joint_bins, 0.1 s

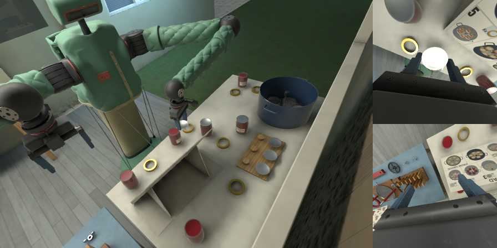R joints 117 63 -100 115 -73 98 -128, 654 -344 1204, 0 0 -100, 0 100 0, 110. L joints 96 45 -104 129 86 -80 107, 576 115 941, 1 0 -100, 40 -92 0, 62. Torso joints 656. Base. Camera 1180 -261 1621, -60 40 -70, 66 74 -14

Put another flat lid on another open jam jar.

128 128 128 128 128 128 128 255 128 125 128 131 128 128 134 136 127 128 128 128
